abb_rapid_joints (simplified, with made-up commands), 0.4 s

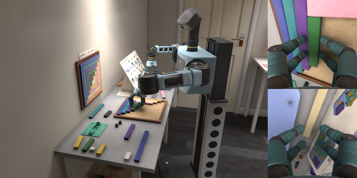R joints 96 125 -96 137 87 -92 9, 242 -441 91, 1 0 -100, 100 6 1, 28, tips 19 -22 131, 19 22 131, -19 22 131, -19 -22 131. L joints 87 18 -103 116 60 -77 86, 395 -28 31, 34 -10 -93, -89 29 -35, 27, tips 18 22 131, 19 -21 131, -19 -21 131, -19 22 131. Torso joints 633. Base. Camera 442 1252 675, -3 -92 -38, -100 4 -1
T_ROB_R: MoveAbsJ [96.1,125.2,-95.9,137.3,86.8,-91.6,8.9], v10, fine, tool0;
T_ROB_R: g_MoveTo 28.1;
T_ROB_R: Set_thumb [18.6,-22.4,131.3];
T_ROB_R: Set_index [18.6,21.9,131.1];
T_ROB_R: Set_middle [-18.6,21.9,131.1];
T_ROB_R: Set_ring [-18.6,-22.0,131.0];
T_ROB_L: MoveAbsJ [86.8,18.0,-102.8,116.0,59.8,-77.0,85.6], v10, fine, tool0;
T_ROB_L: g_MoveTo 26.5;
T_ROB_L: Set_thumb [18.4,21.5,130.9];
T_ROB_L: Set_index [18.6,-21.2,131.1];
T_ROB_L: Set_middle [-18.6,-21.0,130.8];
T_ROB_L: Set_ring [-18.6,21.9,130.9];
Set_torso [632.5];
Set_base [0.0,0.0,0.0];

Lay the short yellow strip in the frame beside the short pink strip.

T_ROB_R: MoveAbsJ [96.3,125.2,-95.4,137.4,87.3,-92.2,9.0], v10, fine, tool0;
T_ROB_R: Set_thumb [18.6,-22.1,131.2];
T_ROB_R: Set_index [18.6,21.8,131.3];
T_ROB_R: Set_middle [-18.6,21.8,131.3];
T_ROB_R: Set_ring [-18.6,-22.8,131.4];
T_ROB_L: MoveAbsJ [91.5,21.7,-99.2,119.0,66.6,-78.9,82.9], v100, fine, tool0;
T_ROB_L: g_MoveTo 26.2;
T_ROB_L: Set_thumb [18.4,20.9,129.9];
T_ROB_L: Set_index [18.6,-21.3,131.0];
T_ROB_L: Set_middle [-18.6,-21.1,130.8];
T_ROB_L: Set_ring [-18.6,21.5,130.8];
Set_torso [629.4];
Set_base [-0.1,-0.2,0.0];
